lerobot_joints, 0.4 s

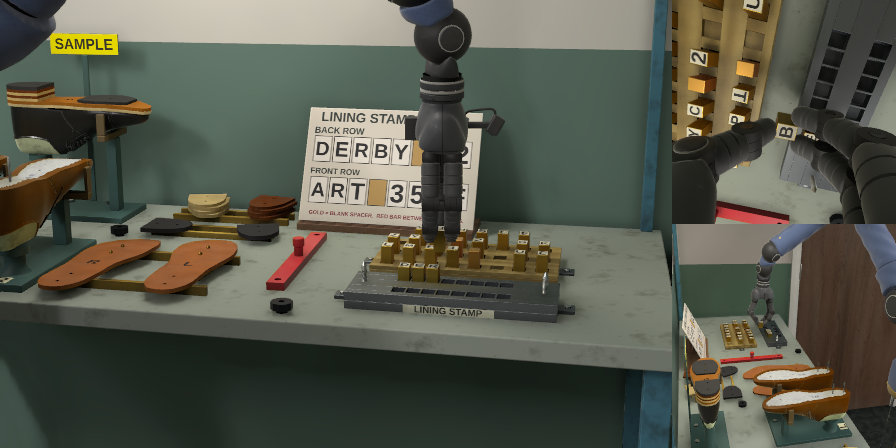R joints 2 134 -41 110 -38 28 -73, 438 -815 895, 5 -1 -100, -100 -1 -5, 12, tips 0 -18 176, 15 16 177, -15 17 178. Torso joints 532. Base. Camera -1084 -784 1294, 96 7 -25, 7 -100 -1
{"j1.pos": 1.6, "j2.pos": 133.7, "j3.pos": -40.9, "j4.pos": 110.0, "j5.pos": -37.7, "j6.pos": 28.1, "j7.pos": -73.1, "grip.pos": 8, "thumb_x.pos": 0.0, "thumb_y.pos": -18.1, "thumb_z.pos": 175.8, "index_x.pos": 15.2, "index_y.pos": 16.4, "index_z.pos": 177.2, "middle_x.pos": -15.2, "middle_y.pos": 17.3, "middle_z.pos": 178.0, "t1.pos": 532.4, "forward.pos": 0.0, "left.pos": 0.0, "turn_left.pos": 0.0}

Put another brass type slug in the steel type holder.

{"j1.pos": 5.2, "j2.pos": 134.0, "j3.pos": -46.9, "j4.pos": 111.6, "j5.pos": -36.2, "j6.pos": 26.6, "j7.pos": -75.7, "grip.pos": 0, "thumb_x.pos": 0.0, "thumb_y.pos": -13.5, "thumb_z.pos": 174.0, "index_x.pos": 15.2, "index_y.pos": 15.2, "index_z.pos": 177.3, "middle_x.pos": -15.2, "middle_y.pos": 11.5, "middle_z.pos": 176.1, "t1.pos": 532.3, "forward.pos": 0.0, "left.pos": 0.0, "turn_left.pos": 0.0}
